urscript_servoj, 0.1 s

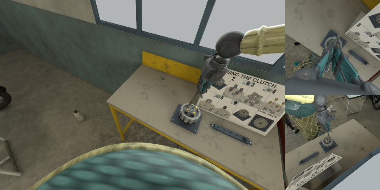R joints 144 46 36 129 -69 -59 -116, 578 -214 287, 7 4 -100, -5 -100 -4, 8. Torso joints 736. Base. Camera 125 12 729, 63 10 -77, 15 -99 0
servoj([2.5205, 0.8017, 0.6237, 2.2482, -1.2033, -1.0260, -2.0302])
rq_move(237)
set_torso([0.736])
set_base([0.000, 0.000, 0.0000])

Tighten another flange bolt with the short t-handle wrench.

servoj([2.4895, 0.7584, 0.6324, 2.2091, -1.1693, -1.0496, -2.0480])
rq_move(254)
set_base([0.000, 0.000, 0.0001])
